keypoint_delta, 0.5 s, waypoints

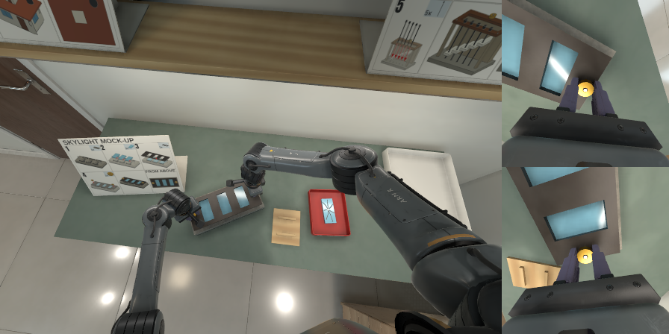R 8 897 274, 0 100 0, -31 0 95, 27. L -241 897 173, 0 100 0, -79 0 -61, 28. Base. Camera 975, 0 92 40, 100 0 0

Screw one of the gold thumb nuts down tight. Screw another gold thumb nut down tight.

R500500500464500512536500488 L500500500500500539498500462 B500500500
